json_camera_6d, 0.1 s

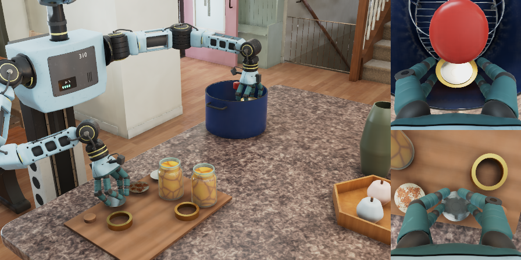R -237 204 1373, 37 91 20, -49 38 -78, 12, tips 18 -17 128, 19 11 126, -19 31 131, -19 -30 131. L 222 -118 1834, 3 91 42, 65 -34 68, 73, tips 19 45 131, 19 -44 131, -19 -44 131, -19 45 131. Base. Camera 808, -2 -91 -42
{"right": {"position": [-0.237, 0.204, 1.373], "rotation": [0.786, -0.193, -0.587, -0.494, 0.375, -0.784], "gripper": 0.012, "thumb": [0.018, -0.017, 0.128], "index": [0.019, 0.011, 0.126], "middle": [-0.019, 0.031, 0.131], "ring": [-0.019, -0.030, 0.131]}, "left": {"position": [0.222, -0.118, 1.834], "rotation": [-0.762, -0.256, 0.594, 0.647, -0.339, 0.683], "gripper": 0.073, "thumb": [0.019, 0.045, 0.131], "index": [0.019, -0.044, 0.131], "middle": [-0.019, -0.044, 0.131], "ring": [-0.019, 0.045, 0.131]}, "base": [0.000, 0.000, 0.000]}

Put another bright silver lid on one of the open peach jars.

{"right": {"position": [-0.233, 0.179, 1.366], "rotation": [0.790, -0.194, -0.582, -0.486, 0.381, -0.787], "gripper": 0.039, "thumb": [0.018, -0.028, 0.131], "index": [0.019, 0.028, 0.131], "middle": [-0.019, 0.026, 0.131], "ring": [-0.019, -0.027, 0.131]}, "left": {"position": [0.222, -0.140, 1.824], "rotation": [-0.762, -0.256, 0.594, 0.647, -0.339, 0.683], "gripper": 0.073, "thumb": [0.019, 0.045, 0.131], "index": [0.019, -0.044, 0.131], "middle": [-0.019, -0.044, 0.131], "ring": [-0.019, 0.045, 0.131]}, "base": [0.000, 0.000, 0.000]}
